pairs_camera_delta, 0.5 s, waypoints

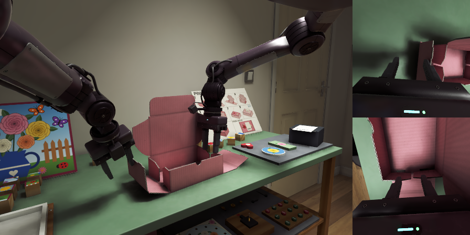R 126 113 771, -4 100 8, -55 -9 83, 46. L -161 144 597, 9 79 61, 77 -45 45, 57. Base. Camera 323, -3 -98 -17

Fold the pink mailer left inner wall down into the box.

R: position x=+3 y=+16 z=+2 rotation rx=-0.4 ry=+0.4 rz=-0.6 grip=+2 | L: position x=+71 y=-27 z=+46 rotation rx=+3.7 ry=-2.1 rz=+2.3 grip=+6 | base forward=+0 left=+0 turn_left=+0.0
